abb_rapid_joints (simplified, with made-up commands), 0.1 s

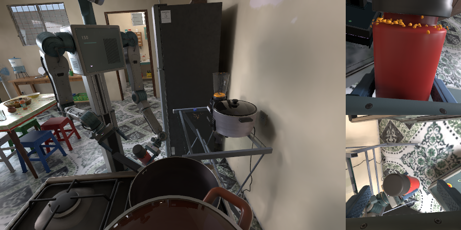R joints -20 1 117 25 -74 -142, 389 -158 895, 37 41 -83, -53 -64 -55, 110. L joints 9 -5 39 -121 69 -116, 392 -4 673, -8 -85 -52, -99 -2 17, 74. Torso joints 939. Camera 1173 -497 1422, -63 65 -42, 74 67 -6
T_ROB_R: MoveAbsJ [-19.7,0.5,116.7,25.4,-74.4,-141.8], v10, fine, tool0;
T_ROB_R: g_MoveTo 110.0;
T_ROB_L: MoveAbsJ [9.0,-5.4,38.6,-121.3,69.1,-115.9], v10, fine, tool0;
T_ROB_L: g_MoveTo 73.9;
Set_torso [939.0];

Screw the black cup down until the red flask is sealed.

T_ROB_R: MoveAbsJ [-13.0,-2.4,103.5,28.6,-84.7,-151.5], v600, fine, tool0;
T_ROB_L: MoveAbsJ [13.2,-7.4,31.9,-129.5,69.3,-122.3], v400, fine, tool0;
T_ROB_L: g_MoveTo 63.8;
